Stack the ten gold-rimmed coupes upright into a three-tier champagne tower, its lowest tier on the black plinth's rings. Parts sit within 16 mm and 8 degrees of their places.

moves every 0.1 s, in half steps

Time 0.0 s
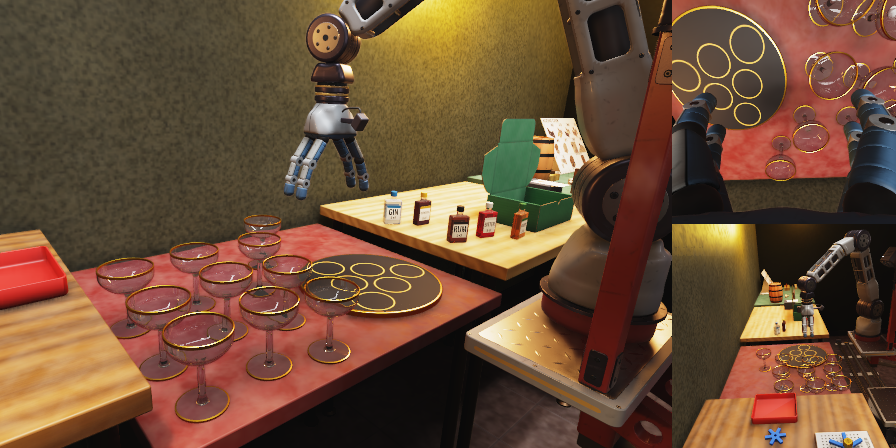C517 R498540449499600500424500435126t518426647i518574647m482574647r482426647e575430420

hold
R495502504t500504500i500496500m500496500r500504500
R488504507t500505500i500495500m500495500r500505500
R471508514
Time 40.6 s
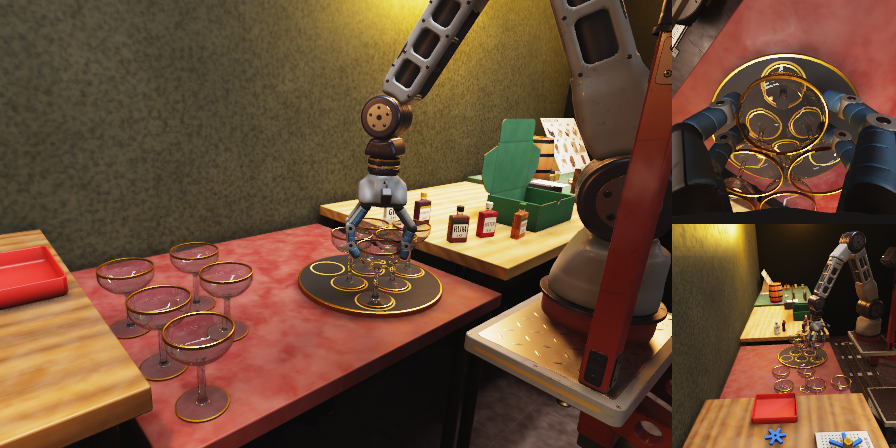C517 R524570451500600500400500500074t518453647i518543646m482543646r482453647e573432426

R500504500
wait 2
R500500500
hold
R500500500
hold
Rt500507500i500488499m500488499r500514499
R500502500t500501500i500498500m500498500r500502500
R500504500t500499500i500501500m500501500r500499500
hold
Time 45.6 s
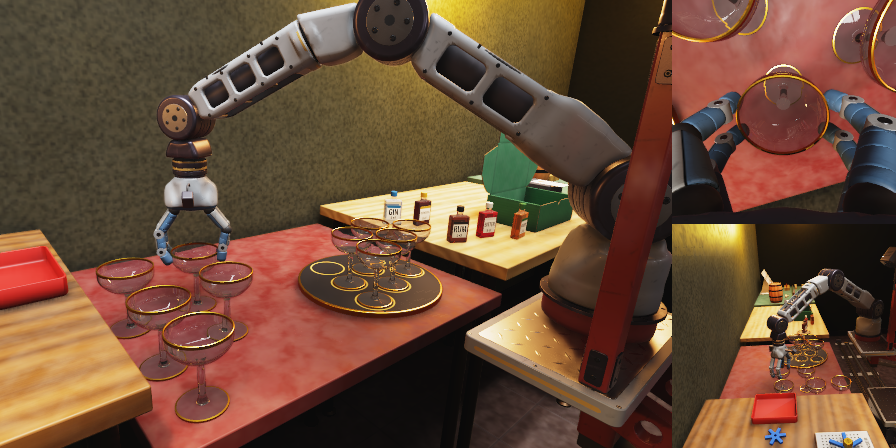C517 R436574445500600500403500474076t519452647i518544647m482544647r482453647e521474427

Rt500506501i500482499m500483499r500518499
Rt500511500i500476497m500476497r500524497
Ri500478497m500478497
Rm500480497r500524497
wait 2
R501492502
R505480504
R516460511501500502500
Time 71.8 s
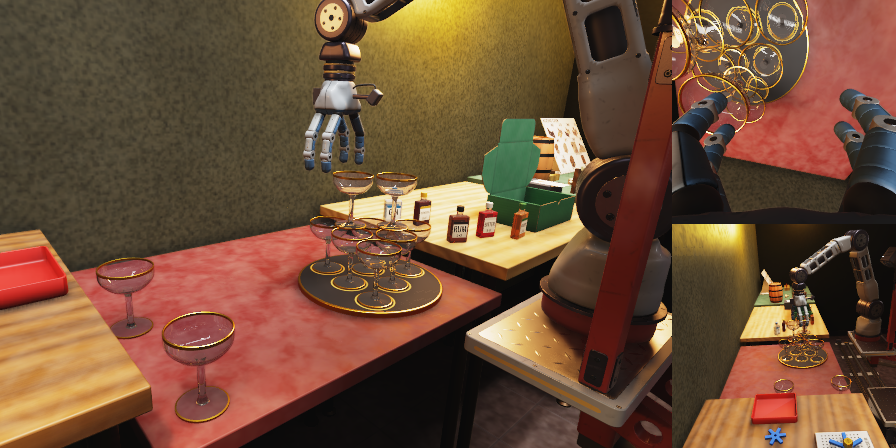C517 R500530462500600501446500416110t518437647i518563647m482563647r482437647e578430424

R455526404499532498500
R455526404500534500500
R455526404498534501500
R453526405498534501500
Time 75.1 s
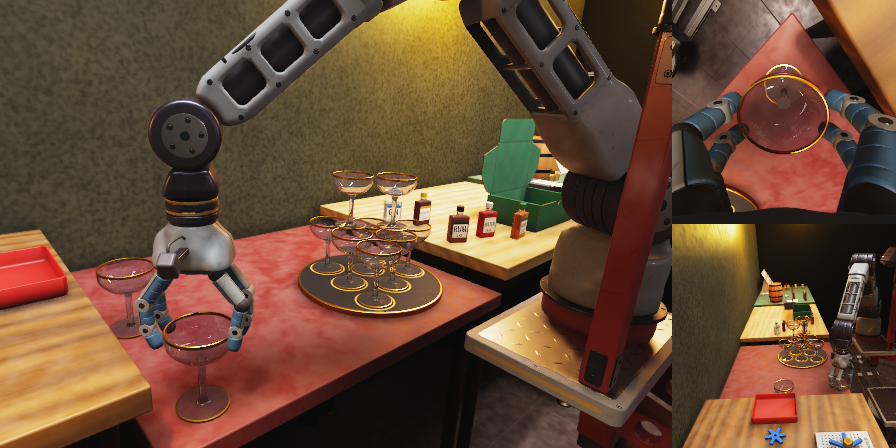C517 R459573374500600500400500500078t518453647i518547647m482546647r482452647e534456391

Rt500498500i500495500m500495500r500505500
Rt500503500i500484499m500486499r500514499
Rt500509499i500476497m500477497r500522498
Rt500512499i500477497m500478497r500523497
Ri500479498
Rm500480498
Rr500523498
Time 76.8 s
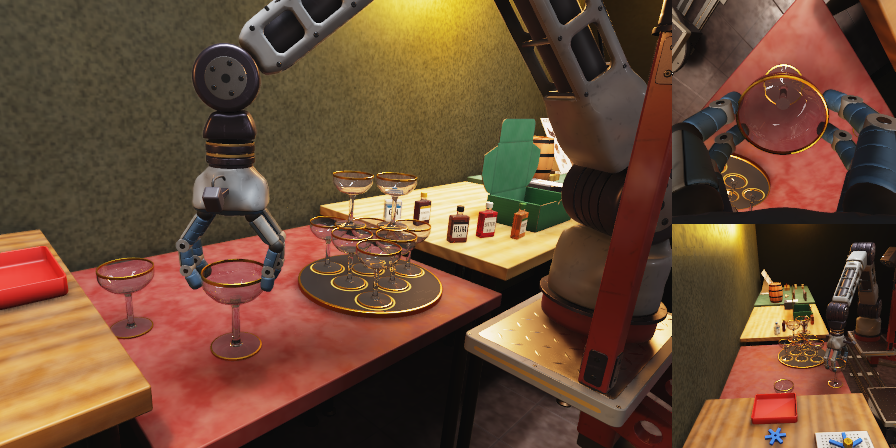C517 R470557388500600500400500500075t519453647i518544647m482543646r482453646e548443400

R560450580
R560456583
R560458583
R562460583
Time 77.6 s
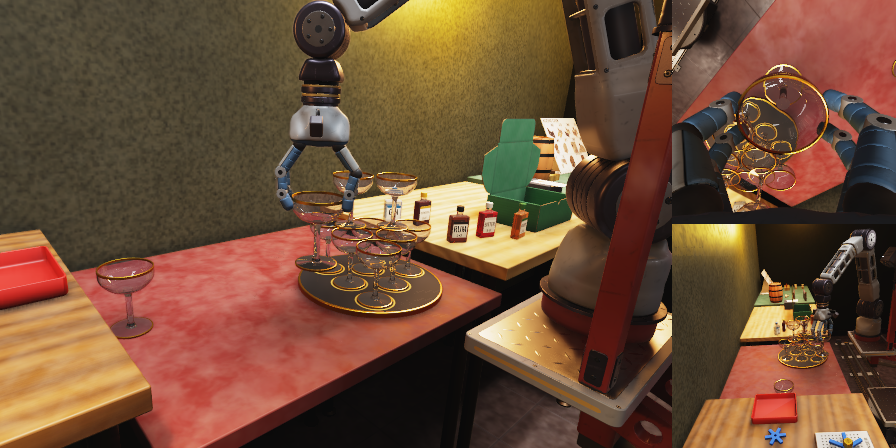C517 R496539425500600500400500500075t519453647i518544647m482543646r482453646e577429413

R564470585
R564472585
R563476588
R563480588
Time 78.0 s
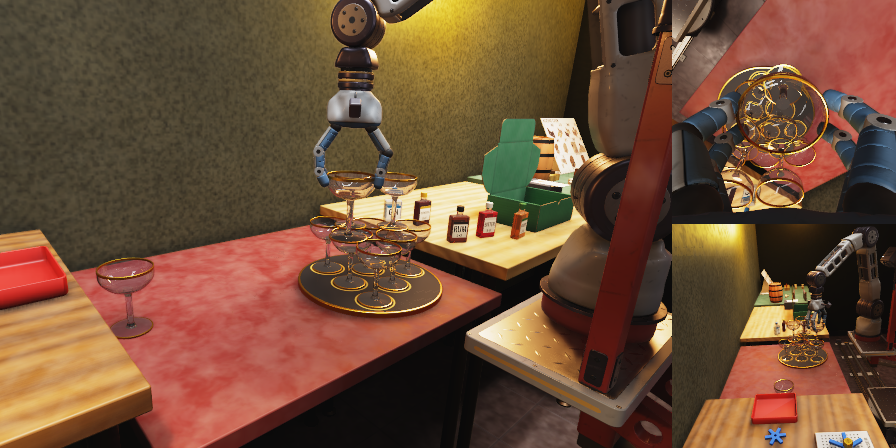C517 R510533443500600500400500500075t519453647i518544647m482543646r482453646e588426415

R560490583
R556502575500500500500
R543518558
R530528540
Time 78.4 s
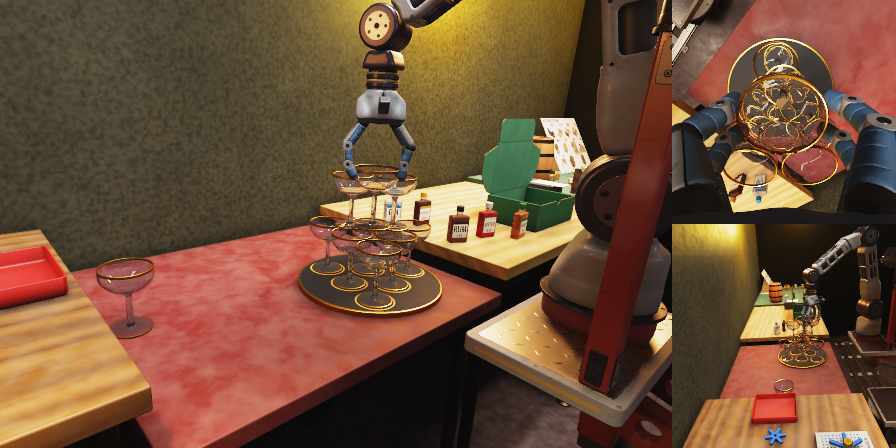C517 R522534459499600499400499500075t519453647i518544647m482543646r482453646e593425417

R514528522
R506522508
hold
R500502500
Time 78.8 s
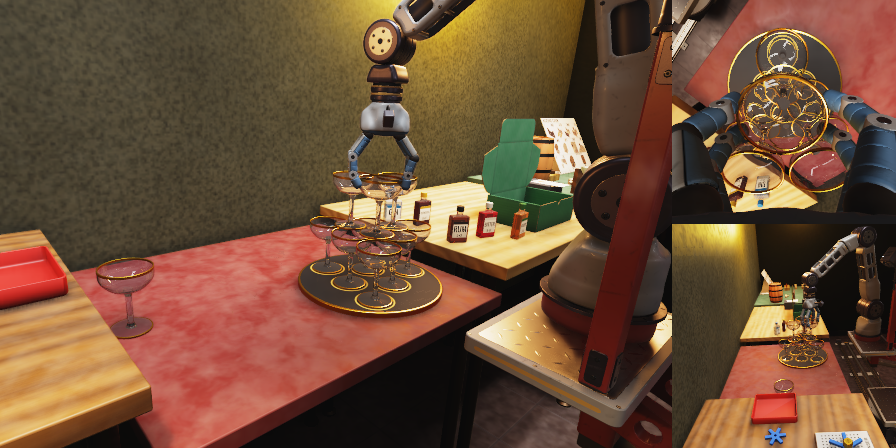C517 R524538462500600500400500500075t519453647i518544647m482543646r482453646e591426419

hold
hold
R500504507
R499510516
R499512516
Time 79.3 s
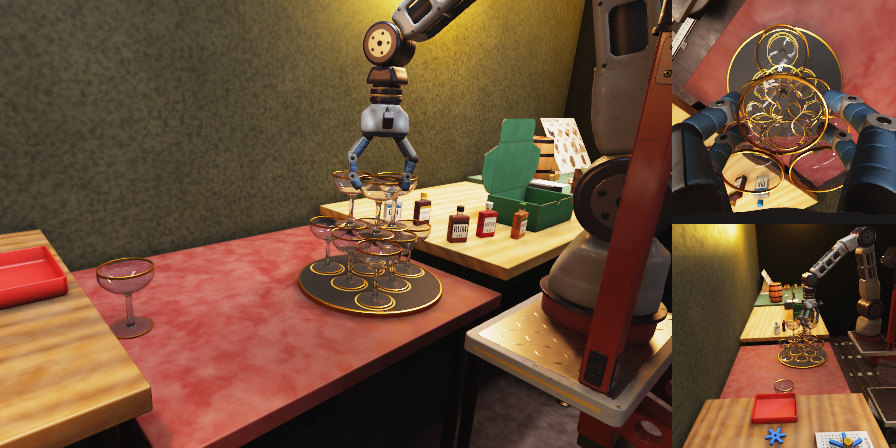C517 R524540464500600500400500500075t519453647i518544647m482543646r482453646e590426420

R498510511
R499508506
R500508503
hold
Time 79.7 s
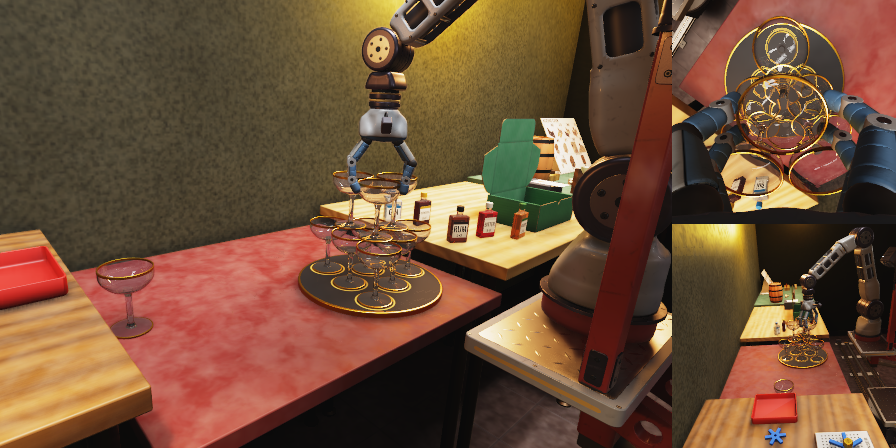C517 R524541465500600500400500500075t519453647i518544647m482543646r482453646e589427421

hold
R500500500
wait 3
R500502500t500507500i501487499m501488499r501514499
R500504500500498500500t500501500i500498500m500498500r500502500
Rt500499500i500501500m500501500r500499500
hold
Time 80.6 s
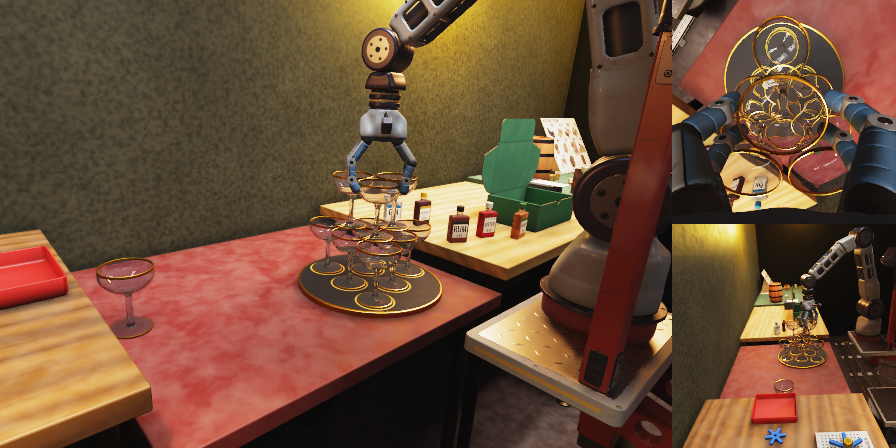C517 R524542465500600500400500499079t519452646i518546646m482545646r482451646e589427421

Rt500499500i500501500m500501500
R500502500t500499500r500499500
R500492500t500496500i500504500m500504500r500496500
R500480500t500493500i500509500m500511500r500492500
R500460500500502500500t500491500i500512500m500513500r500490500
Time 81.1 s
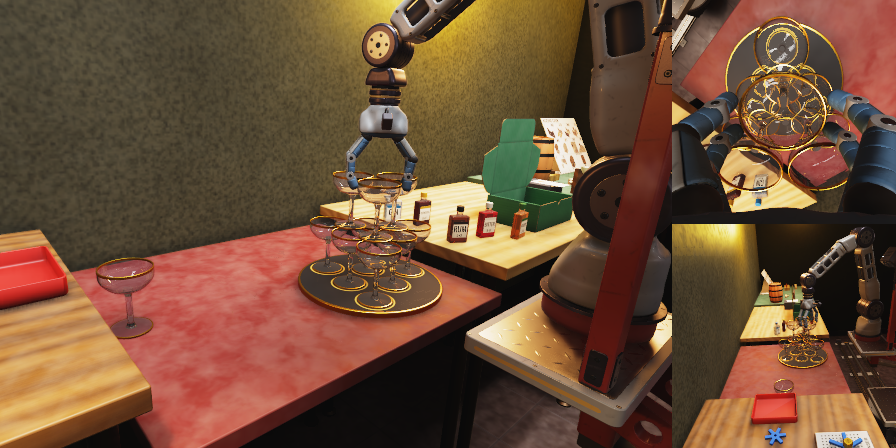C517 R524539465500600500400500500090t519446647i518552647m482552646r482445646e590426421

R497442500t500490500i500512500m500512500r500490500
R488432494t500492500i500509500m500509500r500492500
R473434490m500505500r500496500
R447456480497504500500r500499500
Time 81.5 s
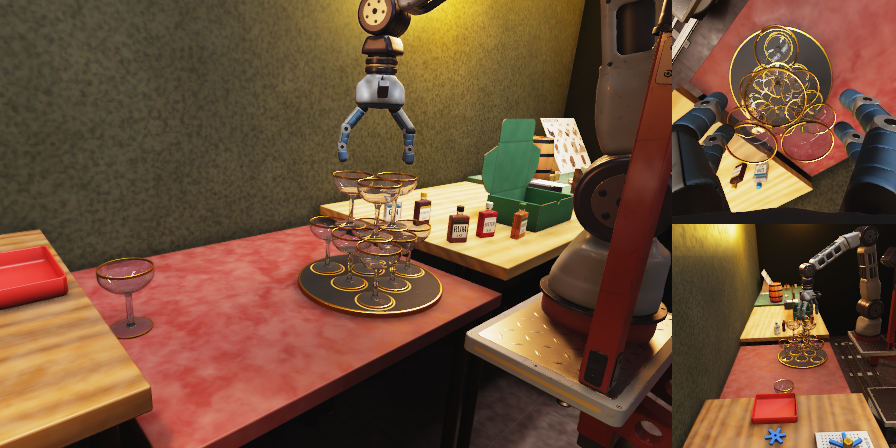C517 R520525464500600500400500501110t519437647i518563647m482563647r482437647e593425418

R424486472497506500500
R411514464497506500500
R407528462497506500500
R404536462496508501500
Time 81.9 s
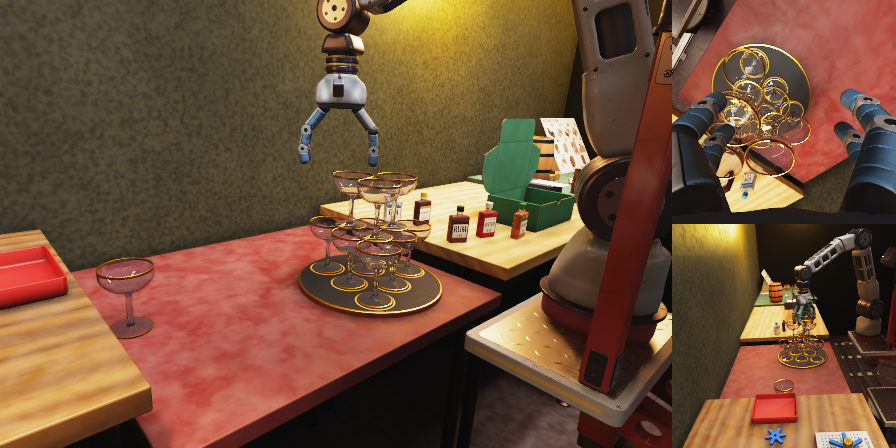C517 R500528456501600498400501506110t519437647i518563647m482563647r482437647e581428421

R404536462497508502500
R404536462497506502500
R404536462496506501500
R405536464496508501500
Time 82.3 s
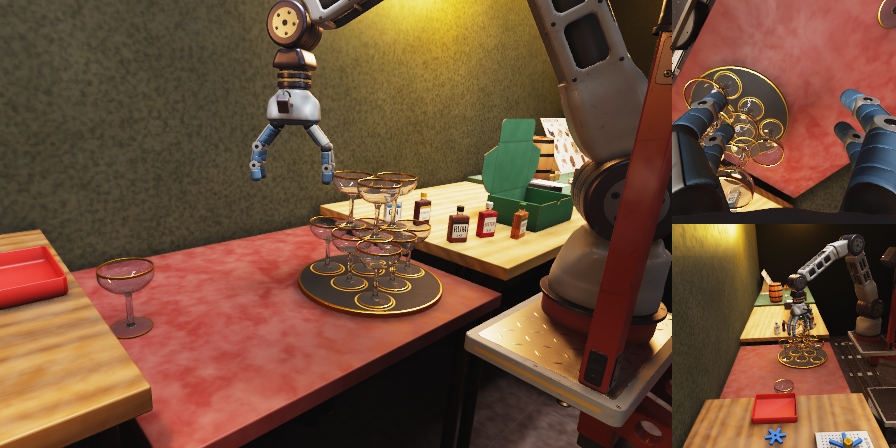C517 R480536447500600495401501511110t519437647i518563647m482563647r482437647e564435424

R405536464497508502500
R404536462497506502500
R404536462497506502500
R404536462497508502500
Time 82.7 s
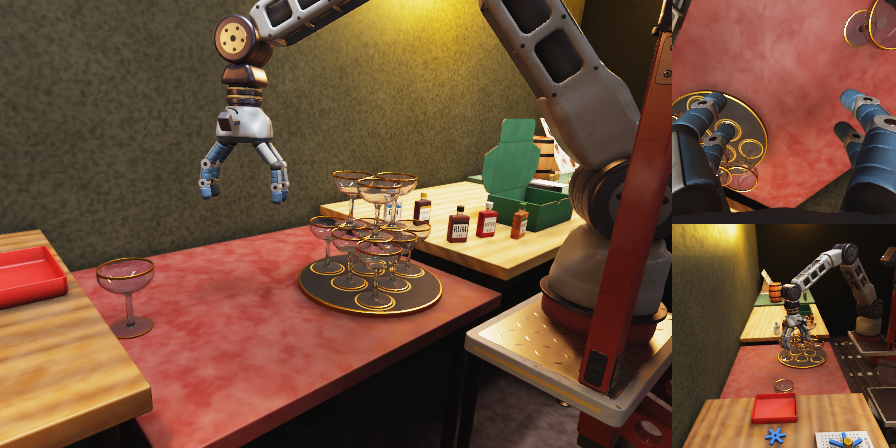C517 R459543439499600493401501516110t519437647i518563647m482563647r482437647e547445424

R405536464497508502500
R404538462497508502500
R406536461497506502500
R404536462497506502500
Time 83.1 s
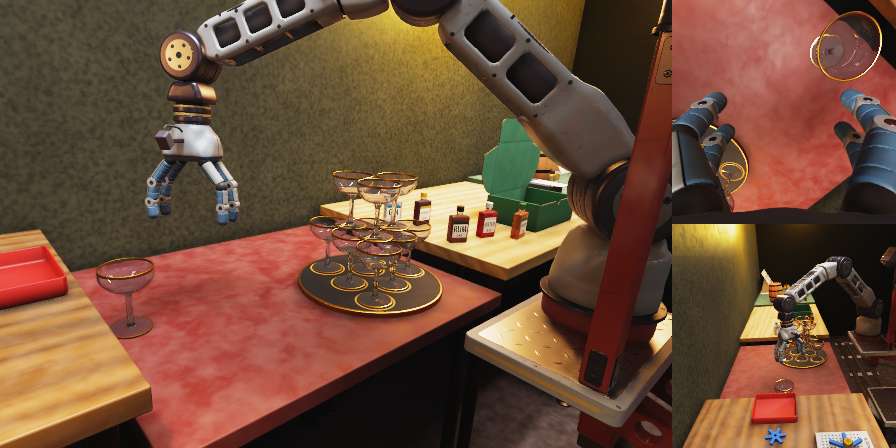C517 R438551431498600490402500521110t519437647i518563647m482563647r482437647e530460422

R405536464497508502500
R412536466497506502500
R422534469498504501500
R436532475498502501500
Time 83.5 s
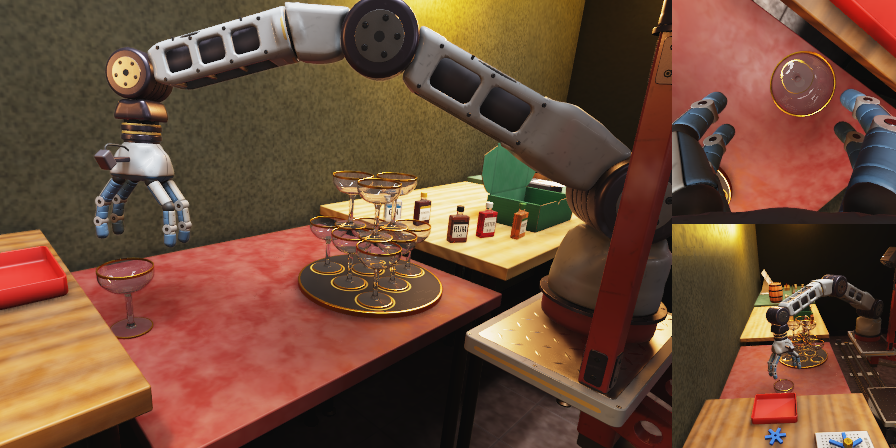C517 R420559423498599489403501525110t519437647i518563647m482563647r482437647e516480420

R454530482
R472524489
R485518494
R494508499
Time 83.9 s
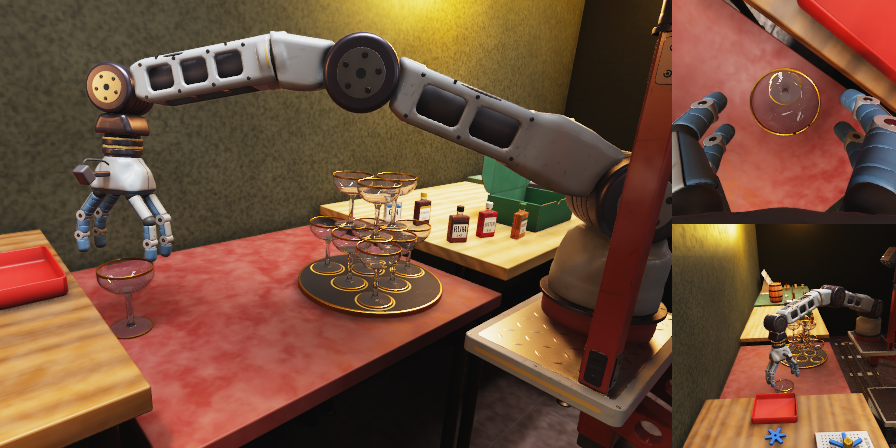C517 R415563421497599488403500525110t519437647i518563647m482563647r482437647e510492419

R497502500
R500502500
hold
hold
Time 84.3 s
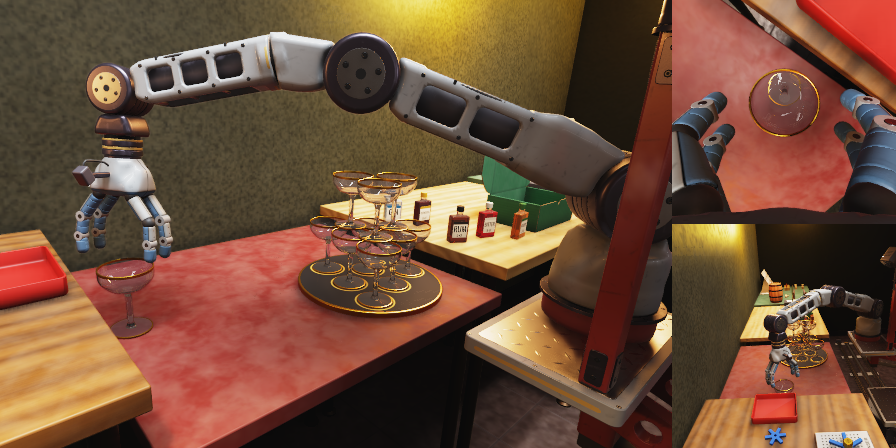C517 R415563421497599488403500525110t519437647i518563647m482563647r482437647e510492419

R500512500t499503500i500499500m500498500r500502500
R500526500500502500500t499507500i500495500m500495500r500505500
R502538499t500510500i500492500m500491500r500509500
R502542499t500510500i500490500m500490500r500510500
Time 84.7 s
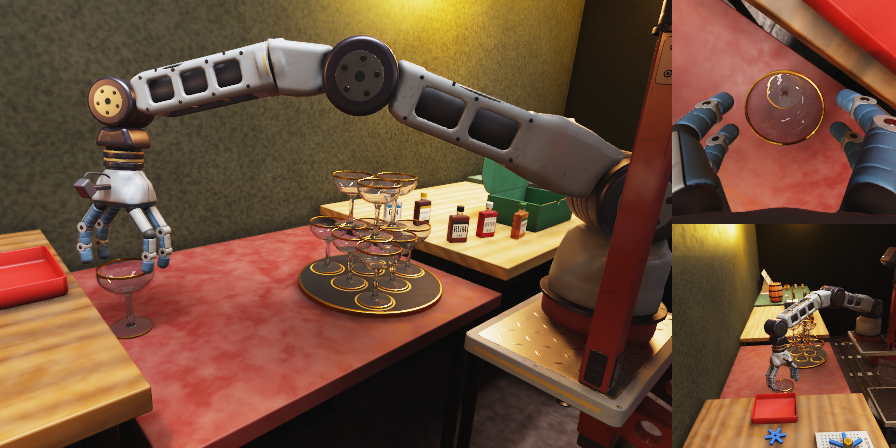C517 R415569421497599488404500526096t518445647i518557647m482556647r482443647e510493419

R500536500t500507500i500489500m500489500r500511500
R500524500t500505500i500488500m500489500r500511500
R500510500t500504500i500488500m500489500r500512500
Rt500505500i500495500m500495500r500505500
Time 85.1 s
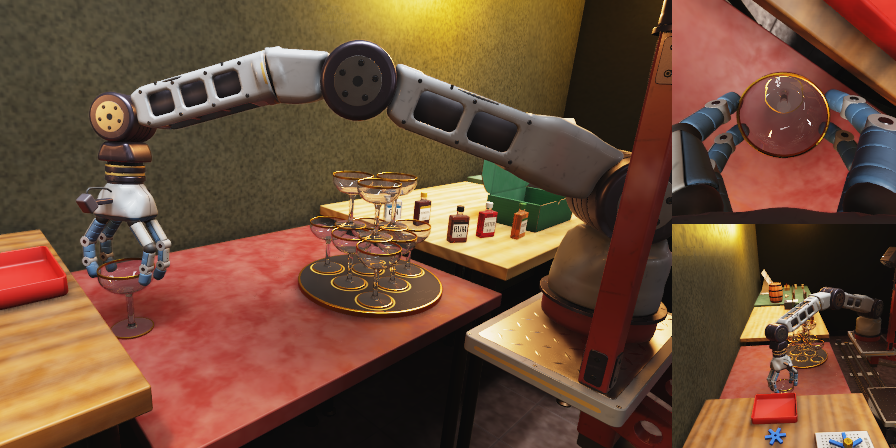C517 R415574421497599488404500526078t518452647i518546647m482546646r482453646e509495419

Rt500507500i500501500m500501500r500500501
Rt500498500i500495500m500495500r500506500
Rt500503500i500485499m500485499r500515499
Rt500509499i500476497m500476497r500523497
